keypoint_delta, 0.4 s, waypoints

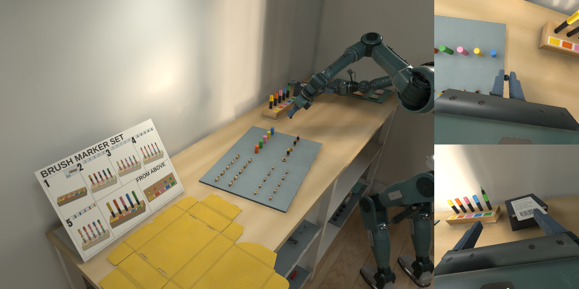R 613 687 1720, -87 18 45, 46 0 89, 110. L 346 671 1351, -39 87 30, 62 1 79, 12. Base. Camera 795, 0 53 85, 100 0 0

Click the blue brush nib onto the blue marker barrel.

L507470635509501504518501526
